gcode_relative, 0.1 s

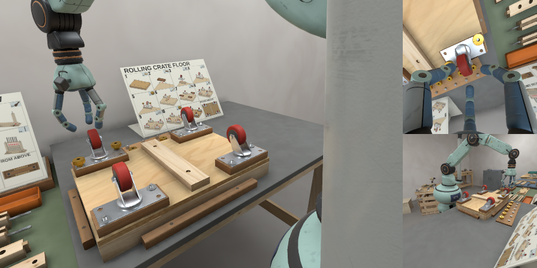R 552 213 167, -1 0 -100, 80 60 -1, 52, tips 0 -38 147, 27 16 147, -28 16 147. Base. Camera -81 286 352, 76 -53 -39, -59 -81 -5

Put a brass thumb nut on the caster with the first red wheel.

G91 G1 X16.0 Y-2.7 Z-17.8 A-0.1 B-0.4 C-0.8 S42.6
M100 (thumb) 0.0 -7.0 -1.0
M100 (index) -2.6 -1.5 -1.0
M100 (middle) 2.5 -1.5 -1.0
